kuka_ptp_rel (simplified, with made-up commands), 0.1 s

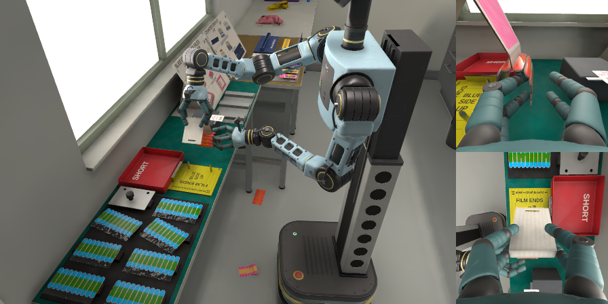R joints 65 -1 -40 65 52 -102 55, 562 27 1009, 5 30 -95, 99 -16 0, 38, tips 18 -27 131, 19 27 131, -19 40 131, -19 -36 131. L joints -1 -3 -47 92 -72 -40 163, 510 -56 879, 97 -16 -17, -16 -99 0, 29, tips 19 34 131, 19 -11 131, -19 -11 131, -19 32 131. Torso joints 712. Base. Camera 335 1083 1675, 9 -79 -60, -100 -8 -3

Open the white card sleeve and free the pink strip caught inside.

R: PTP_REL {A1 -0.41, A2 -0.10, A3 -0.24, A4 -0.09, A5 -0.30, A6 0.70, A7 -0.11}
R: GRIP(39.0)
L: PTP_REL {A1 0.07, A2 0.03, A3 0.28, A4 -0.08, A5 1.37, A6 0.23, A7 -1.19}
L: GRIP(28.9)
